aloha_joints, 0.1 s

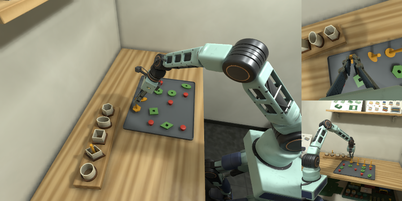R joints -4 40 -38 92 -124 -41 -62, 650 -195 919, 45 1 -89, 2 -100 0, 11. Torso joints 302. Base. Camera 454 461 1606, 13 -69 -71, -98 -20 1
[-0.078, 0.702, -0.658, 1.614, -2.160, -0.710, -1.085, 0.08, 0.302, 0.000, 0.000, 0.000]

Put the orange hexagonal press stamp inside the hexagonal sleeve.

[-0.126, 0.729, -0.699, 1.485, -2.221, -0.791, -0.953, 0.00, 0.302, 0.000, 0.000, 0.000]
